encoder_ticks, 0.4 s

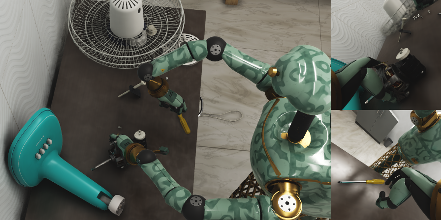R joints 112 23 44 62 148 95 37, 391 -182 78, 8 0 -100, -96 28 -7, 12, tips 14 21 91, 14 55 91, 5 37 63. L joints 90 11 75 64 84 30 -166, 530 -36 48, 15 -10 -98, -68 71 -18, 71, tips 4 1 103, 19 -84 106, 4 -81 105. Torso joints 568. Camera 373 714 1615, 2 -50 -86, -100 -9 3
3319,2313,2551,2752,3734,3134,2468,12,14,21,91,14,55,91,5,37,63,3078,2175,2901,2779,3004,2394,157,71,4,1,103,19,-84,106,4,-81,105,568

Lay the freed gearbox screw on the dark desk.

3286,2366,2623,2697,3729,3115,2600,9,14,24,90,15,55,92,5,37,62,3067,2174,2898,2776,2998,2382,156,56,15,-47,94,17,-54,107,3,-64,104,568
